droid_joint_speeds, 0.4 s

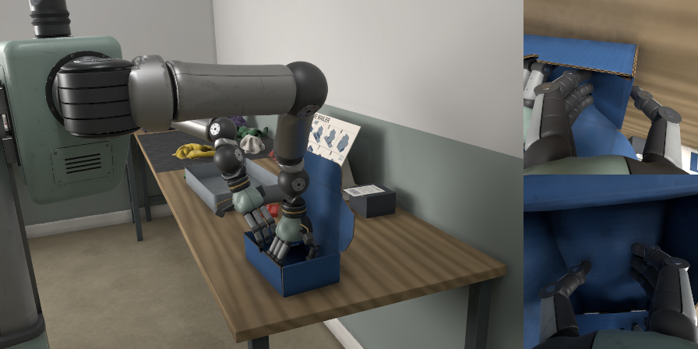R joints 89 5 -128 78 -52 7 -7, 528 -37 840, -1 0 -100, -99 12 1, 59, tips 0 -39 145, 23 37 146, 0 37 146, -23 38 147. L joints 67 41 -91 106 -56 -26 45, 511 92 884, 25 -27 -93, 20 95 -23, 54, tips 0 38 145, 23 -36 147, 0 -34 147, -23 -35 146. Torso joints 824. Base. Camera -84 -971 1425, 47 83 -29, 86 -50 -5

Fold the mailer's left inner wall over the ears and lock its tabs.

[0.00, 0.00, 0.00, 0.00, 0.00, 0.00, 0.00, 0.48, 0.000, 0.000, 0.000, 0.000, 0.000, 0.000, 0.000, 0.000, 0.000, 0.000, 0.000, 0.000, 0.01, -0.03, -0.01, -0.01, -0.03, -0.05, 0.03, 0.61, 0.000, 0.005, 0.001, 0.000, -0.003, 0.000, 0.000, 0.015, 0.000, 0.000, 0.013, 0.000, 0.000, 0.000, 0.000, 0.000]
